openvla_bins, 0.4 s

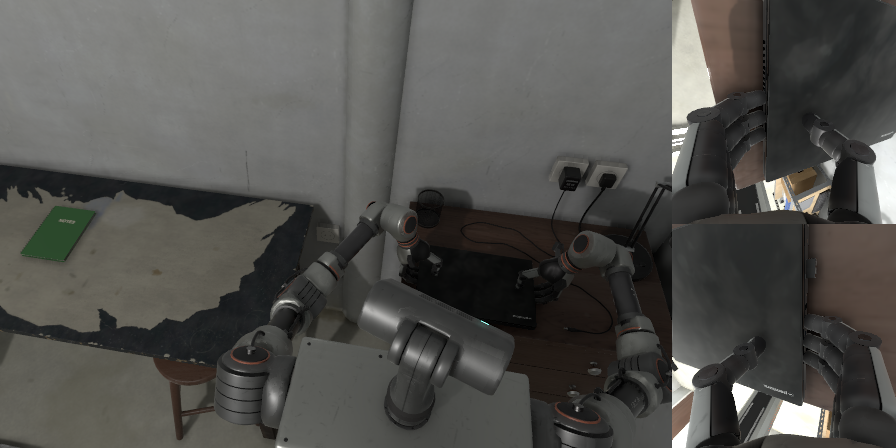R 546 185 1407, -38 53 75, 90 39 19, 40, tips 0 -29 145, 23 28 146, 0 28 146, -23 28 146. L 256 143 1445, 39 65 66, 90 -13 -41, 38, tips 0 29 145, 23 -26 146, 0 -26 146, -23 -26 145. Base. Camera 1225, 0 -64 -76

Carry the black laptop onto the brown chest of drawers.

141 130 126 127 134 125 32 128 128 128 128 128 128 128 128 128 128 128 128 116 125 132 129 122 132 33 128 128 128 128 126 128 128 127 128 128 127 129 128 128 128
